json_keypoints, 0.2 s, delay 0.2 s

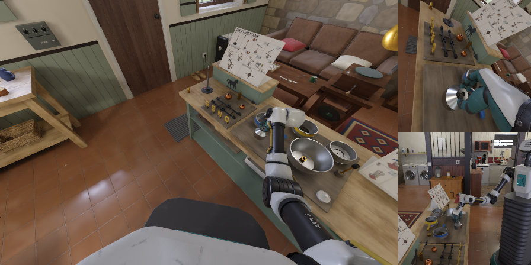R 625 -270 136, 1 0 -100, 99 16 1, 24, tips 15 28 125, 24 66 126, 6 67 125, -10 40 60, -20 39 55. Base. Camera 74 10 733, 61 11 -79, 17 -99 0
{"arm": {"points": [624.2, -270.1, 255.9, 603.5, -274.0, 135.8, 647.0, -266.9, 136.1], "thumb": [14.9, 27.5, 124.6], "index": [24.4, 66.1, 125.6], "middle": [6.1, 67.2, 125.1], "ring": [-9.5, 39.7, 60.4], "little": [-20.5, 39.3, 54.6]}, "base": [0.0, 0.0, 0.000]}

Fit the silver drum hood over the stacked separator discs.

{"arm": {"points": [596.8, -351.7, 309.1, 583.3, -354.2, 189.0, 611.8, -349.5, 189.2], "thumb": [17.0, 44.4, 119.6], "index": [22.6, 56.8, 123.0], "middle": [6.0, 60.0, 122.3], "ring": [-9.5, 40.6, 57.1], "little": [-20.7, 39.8, 52.0]}, "base": [0.0, -0.1, 0.000]}
